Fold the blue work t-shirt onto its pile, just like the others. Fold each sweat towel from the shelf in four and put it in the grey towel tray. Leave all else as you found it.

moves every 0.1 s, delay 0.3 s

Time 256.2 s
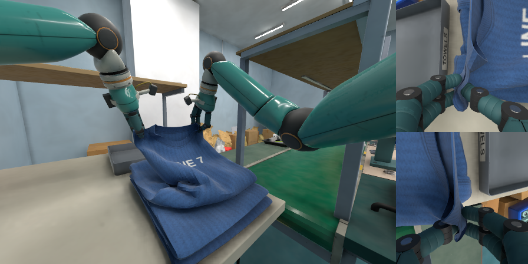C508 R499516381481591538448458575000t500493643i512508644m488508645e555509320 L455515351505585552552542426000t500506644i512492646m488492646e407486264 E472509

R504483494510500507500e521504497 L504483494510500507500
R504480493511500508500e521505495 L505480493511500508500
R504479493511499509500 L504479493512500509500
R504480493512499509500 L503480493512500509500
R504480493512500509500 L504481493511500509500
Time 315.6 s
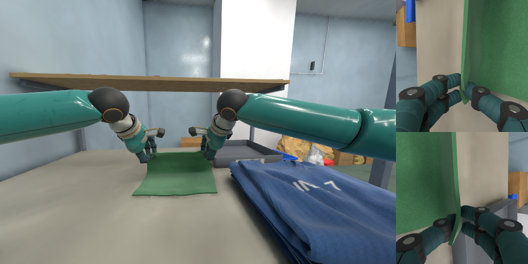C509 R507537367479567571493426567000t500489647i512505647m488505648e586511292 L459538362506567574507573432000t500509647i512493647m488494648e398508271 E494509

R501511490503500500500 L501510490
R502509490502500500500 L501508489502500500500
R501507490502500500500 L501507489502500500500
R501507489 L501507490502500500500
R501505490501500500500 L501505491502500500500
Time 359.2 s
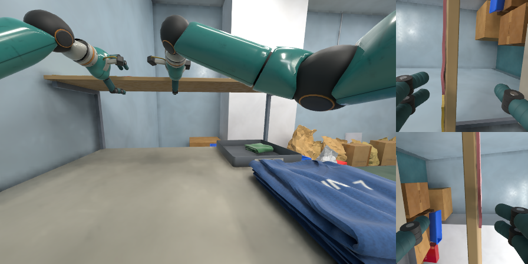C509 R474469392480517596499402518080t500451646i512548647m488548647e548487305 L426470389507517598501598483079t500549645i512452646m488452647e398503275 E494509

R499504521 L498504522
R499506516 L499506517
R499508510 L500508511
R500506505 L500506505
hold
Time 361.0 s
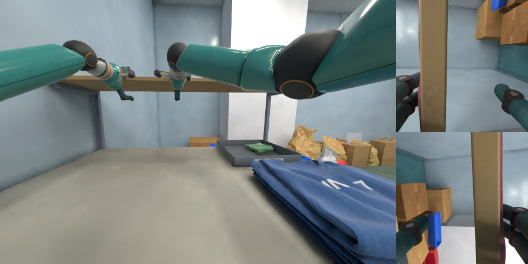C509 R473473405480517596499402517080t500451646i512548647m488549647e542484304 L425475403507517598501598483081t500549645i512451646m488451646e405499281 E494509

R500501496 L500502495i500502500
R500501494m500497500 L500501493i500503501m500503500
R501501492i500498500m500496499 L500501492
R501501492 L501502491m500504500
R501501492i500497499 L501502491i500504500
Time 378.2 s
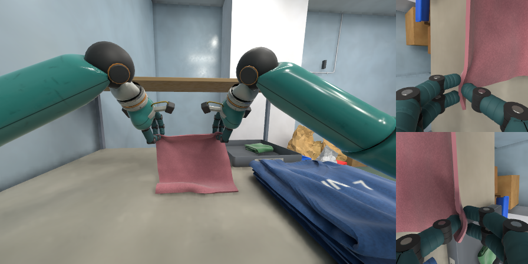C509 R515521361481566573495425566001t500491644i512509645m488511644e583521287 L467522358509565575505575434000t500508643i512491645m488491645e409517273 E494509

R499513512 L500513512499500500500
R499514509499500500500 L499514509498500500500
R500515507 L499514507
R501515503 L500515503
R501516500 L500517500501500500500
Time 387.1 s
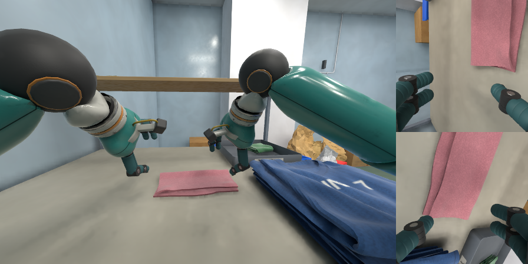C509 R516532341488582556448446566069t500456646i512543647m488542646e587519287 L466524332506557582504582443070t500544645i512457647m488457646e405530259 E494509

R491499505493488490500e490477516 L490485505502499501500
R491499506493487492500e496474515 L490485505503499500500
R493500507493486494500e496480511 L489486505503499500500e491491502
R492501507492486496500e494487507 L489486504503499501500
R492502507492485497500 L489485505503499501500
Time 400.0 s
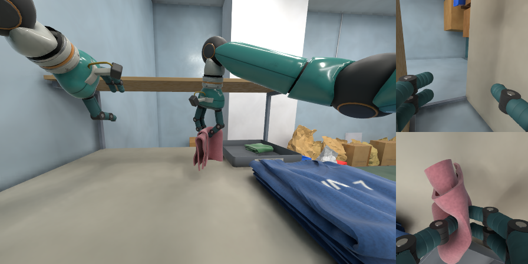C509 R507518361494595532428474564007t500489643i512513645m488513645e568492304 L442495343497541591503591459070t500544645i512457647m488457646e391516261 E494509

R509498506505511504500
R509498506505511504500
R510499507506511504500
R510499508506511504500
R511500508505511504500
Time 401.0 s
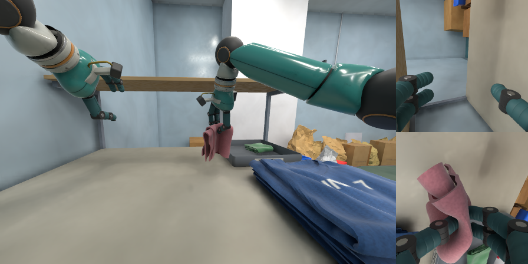C509 R517515369496585552463450579007t500489643i512513645m488513645e578497301 L442494343497541591503591459070t500544645i512457647m488457646e391516261 E494509

R525501526508508506500
R525500528508507506500
R526501529509507506500
R525501528509507506500
R523501527509506505500
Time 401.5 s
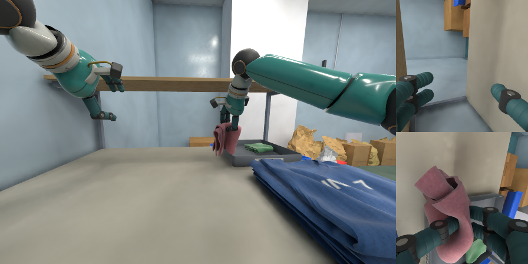C509 R529515382495576565482436574006t500489643i512513645m488513645e584500298 L442494343497541591503591459070t500544645i512457647m488457646e391516261 E494509

R522502526509504504500
R521503526509502503500
R521505525510501501500
R519507525510501500500
R518508524509500501500m500491497
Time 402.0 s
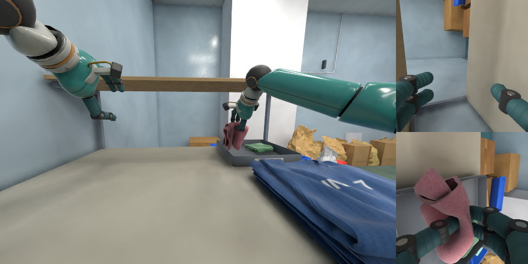C509 R542516398495564576495424564006t500489643i512513645m488513645e587503296 L442494343497541591503591459070t500544645i512457647m488457646e391516261 E494509

R515508522508500501500i500491497
R513508521508500500500
R509507521507500500500t500509497
R507506520506500500500
R505506518506500501500
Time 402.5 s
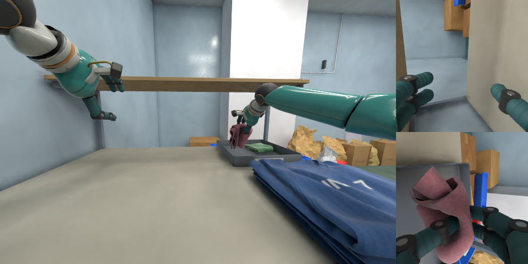C509 R552520412495550586497413550006t500490643i512513646m488513646e587505295 L442494343497541591503591459070t500544645i512457647m488457646e391516261 E494509

R504506516506500501500i500490496m500490496
R504505515505501500500t500509496
R503504514504500500500
R502504512503500500500
R501504509503500500500
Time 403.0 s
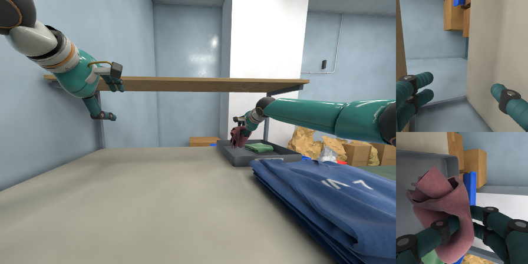C509 R555523422494541591497409541006t500490643i512513646m488513646e581504297 L442494343497541591503591459070t500544645i512457647m488457646e392516261 E494509

R500502506
R501501502
hold
hold
hold
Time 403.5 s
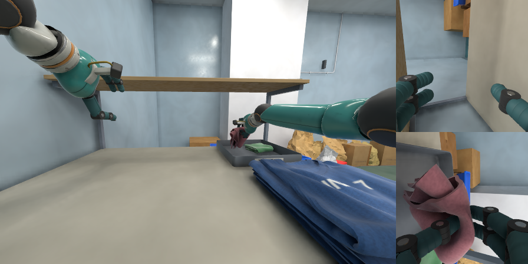C509 R555524427494538592497407537006t500490643i512513646m488513646e576502299 L442494343497541591503591459070t500544645i512457647m488457646e391516261 E494509

hold
B506500500
B520499500
B535498500
B546498500
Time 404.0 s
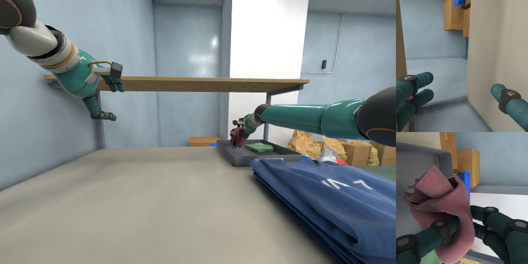C509 R555524427494538592497407537006t500490643i512513646m488513646e576502300 L442494343497541591503591459070t500544645i512457647m488457646e391516262 E494509

B550498500
B546498500
B534499500
B517499500
hold
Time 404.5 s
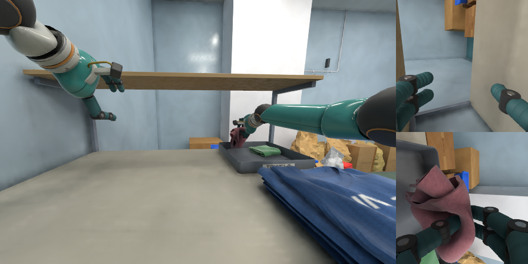C509 R555522430495538592497407538006t500491643i512514646m488513646e575500302 L441492347498541591502591459070t500544645i512457647m488457646e390513266 E494509

hold
hold
hold
hold
hold
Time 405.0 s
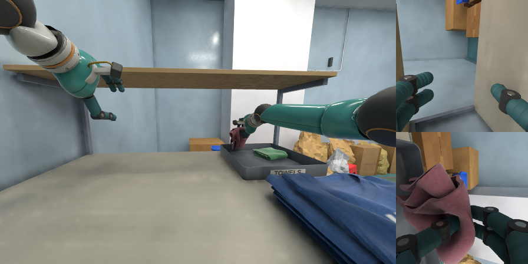C509 R554524425495537593497407537006t500491643i512514646m488513646e574503298 L441494342498541591503591460070t500544645i512457647m488457646e390516261 E494509

hold
hold
hold
hold
hold
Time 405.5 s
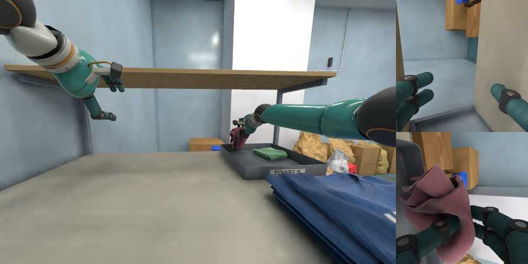C509 R554524426495538593497407537006t500491643i512514646m488513646e574503299 L441495343498541591503591459070t500544645i512457647m488457646e389516262 E494509

hold
R500503501
R501505502
R501507502
R502508502
R502509498
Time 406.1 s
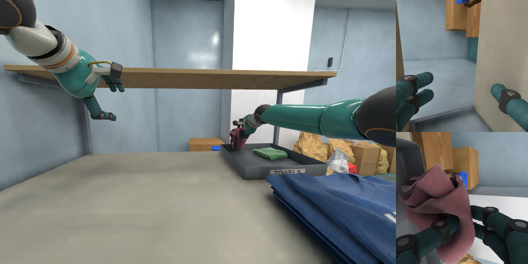C509 R555526427495538593497407538006t500491643i512514646m488513646e574502299 L441495343498541591503591459070t500544645i512457647m488457646e389516262 E494509

R503510494
R503510491499500501500
R502510489
R501509489499500500500
R501510489498500499500
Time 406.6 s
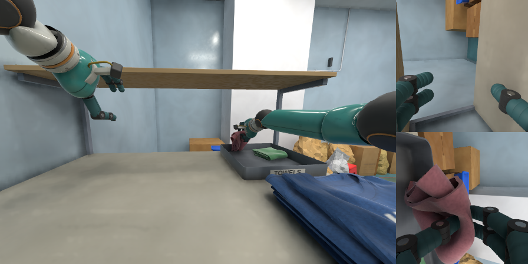C509 R556531424494538592498408538006t500491643i512514646m488513646e575506297 L441495343498541591503591459070t500544645i512457647m488457646e390516262 E494509

R501509489498500500500
R501510489498500500500
R501508489
R501509489498500500500
R501509489498500500500
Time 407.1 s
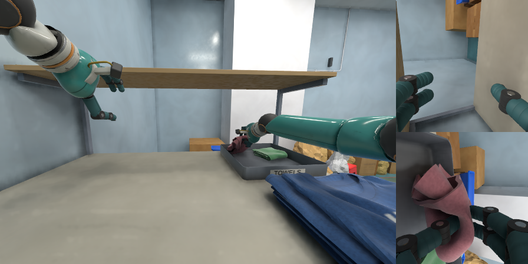C509 R556536418494541591497409541006t500490643i512513646m488513646e580511293 L441495343498541591503591459070t500544645i512457647m488457646e389516262 E494509

R500509490498500500500
R500510490497500500500
R501509490497500500500
R501510490497500500500
R501510490497500500500
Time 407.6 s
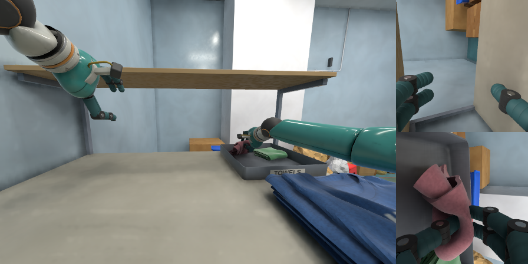C509 R556541412495545589497411545006t500490643i512513646m488513646e584516289 L441495343498541591503591459070t500544645i512457647m488457646e389516262 E494509

R500509490497500500500
R501510490497500500500
R500508492497500500500
R500507493497500500500
R500506494
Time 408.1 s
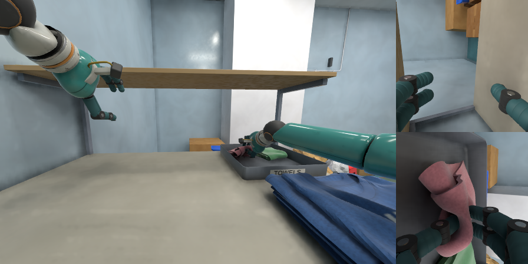C509 R557547407495550586497413550006t500490643i512513646m488513646e587518286 L441495343498541591503591459070t500544645i512457647m488457646e389516262 E494509

R500504496499500500500
R500502498499500500500
hold
hold
hold
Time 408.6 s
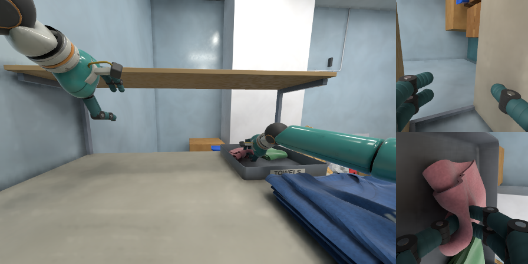C509 R557549404495553585497415553006t500490643i512513646m488513646e588520285 L441495343498541591503591459070t500544645i512457647m488457646e389516262 E494509

Rt500507497i500492497m500492497
Rt500497500i500501499m500501499
Rt500485502i500511500m500511501
Rt500482502i500514501m500515501
Rt500484502i500514501m500514501
Rt500492501i500507501m500507501
Rt500498500m500502500
hold
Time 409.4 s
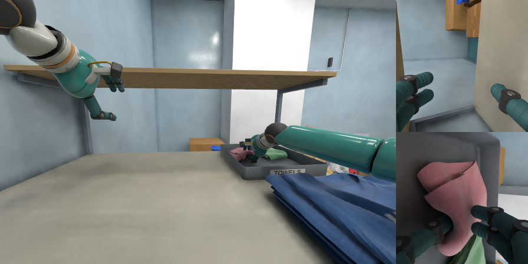C509 R557549404495553585497415553031t500475645i512524646m488524646e588519285 L441495343498541591503591459070t500544645i512457647m488457646e389516262 E494509

hold
R500499500
R500498501
R500496502
R500496503
R500495503
R500496503
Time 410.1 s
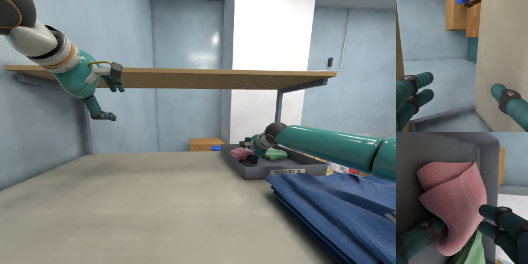C509 R557548405495553585497415553040t500471645i512528647m488528647e588519285 L441495343498541591503591459070t500544645i512457647m488457646e389516262 E494509

R501496503
R500497502
R500497501
R500498499
R500499496
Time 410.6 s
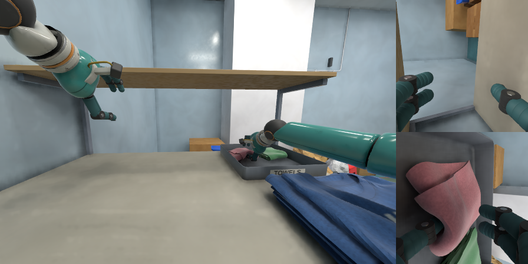C509 R557546406495553585497415553040t500471645i512528647m488528647e588518287 L441495343498541591503591459070t500544645i512457647m488457646e390516262 E494509

R500500493
R501500490
R501500487
R501499485
R500497484e514502491
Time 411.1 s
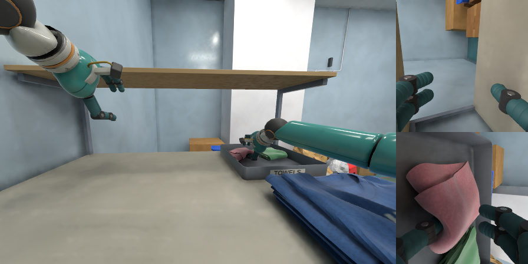C509 R557545404495553585497415553040t500471645i512528647m488528647e590519285 L441495343498541591503591459070t500544645i512457647m488457646e389516262 E494509

R501494484e514500491
R500490485
R499486487
R497482490
R495478493
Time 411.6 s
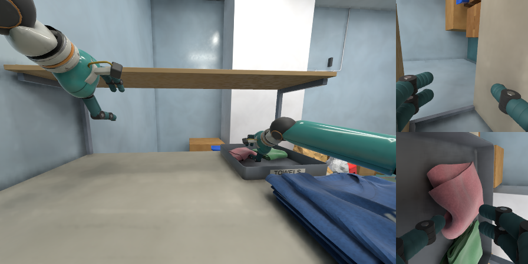C509 R559541396494553585497415553040t500471645i512528647m488528647e598517280 L442492343497541591503591459070t500544645i512457647m488457646e391513261 E494509

R493475495
R490475496
R489477497
R490480499
R492485500
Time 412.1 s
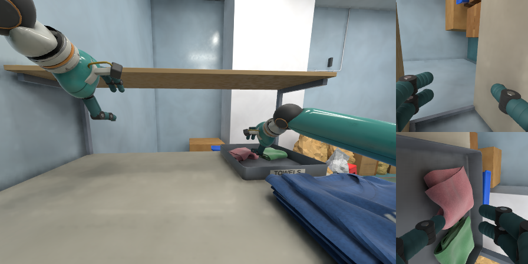C509 R554531391495553585497415552040t500471645i512528647m488528647e598518280 L441495343498541591503591459070t500544645i512457647m488457646e389516262 E494509

R496493500
hold
hold
Rt500496500i500504500m500504500
R501502500t500495500i500505500m500505500
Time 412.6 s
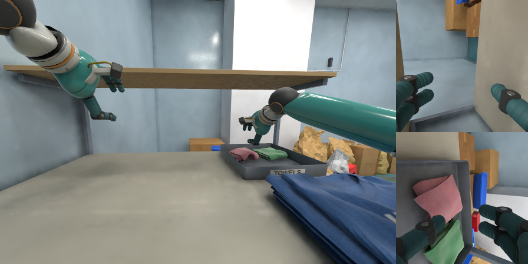C509 R551525390495553585497415553040t500471645i512528647m488528647e597516283 L441495343498541591503591459070t500544645i512457647m488457646e390516262 E494509

R503504500499500499500
R503505501
R503505501499500500500
R503505501
R503505501499500500500
R503505501498500500500
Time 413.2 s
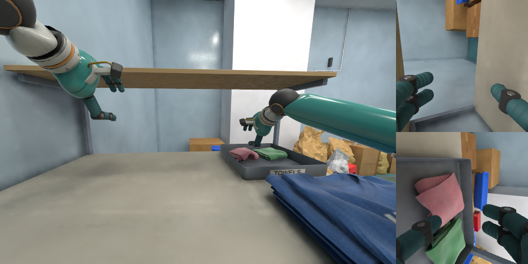C509 R553527391495554584497416554049t500466645i512533647m488532647e597516282 L441495343498541591503591459070t500544645i512457647m488457646e389516262 E494509

R503505501
R503505501499500500500
R502505501
R502505501499499500500
R502505501
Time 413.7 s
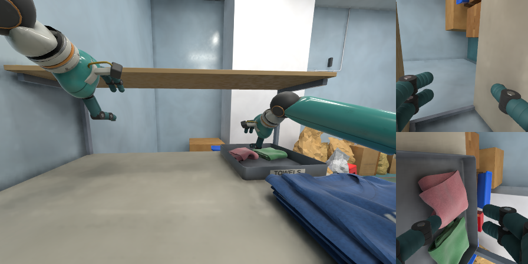C509 R554529391495556583497417556049t500466645i512533647m488533647e597516282 L441495343498541591503591459070t500544645i512457647m488457646e389516262 E494509

R503505502499500500500
R503505502
R502505502498500500500
R502505501
R502504501
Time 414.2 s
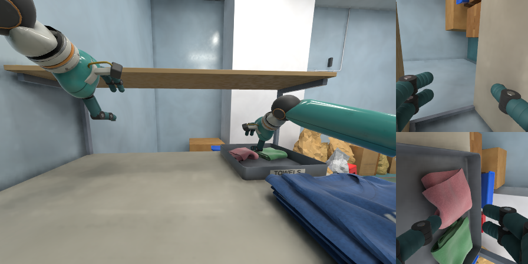C509 R555532392495557582496418557049t500466645i512533647m488533647e597516282 L441495343498541591503591459070t500544645i512457647m488457646e389516262 E494509

R503505502499500499500
R503505502
R502504502499500500500
R502505502
R502505502499500500500
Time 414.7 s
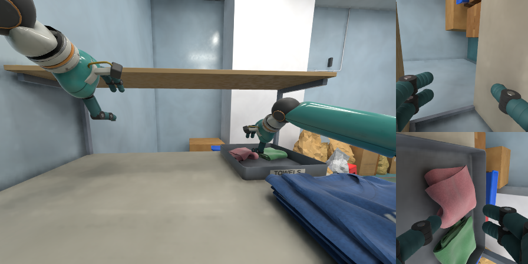C509 R557535393495559581496419559049t500466645i512533647m488533647e597516282 L441495343498541591503591459070t500544645i512457647m488457646e389516262 E494509

R502505502498500500500
R502504502
R502505502499500500500
R502505502
R502504502499500500500
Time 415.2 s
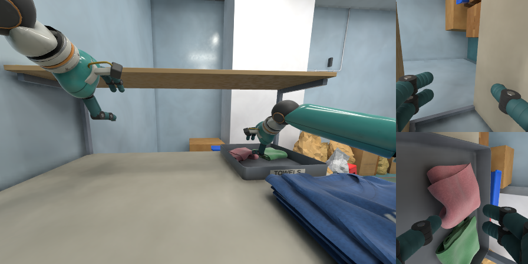C509 R558537394495561579496421561049t500466645i512533647m488533647e596516283 L441495343498541591503591459070t500544645i512457647m488457646e389516262 E494509

R502505502
R502505503
R502505503
R502504503499500500500
R502505502
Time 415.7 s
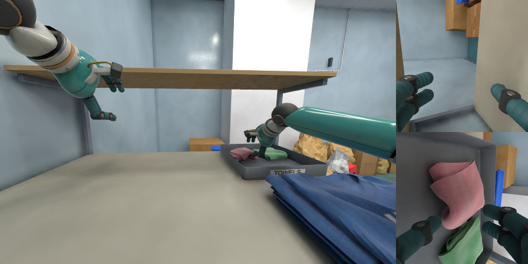C509 R559541395495562578496421562049t500466645i512533647m488533647e596516283 L441495343498541591503591459070t500544645i512457647m488457646e389516262 E494509

R501504502
R501505502
R501505503
R501505504499500500500
R501504504
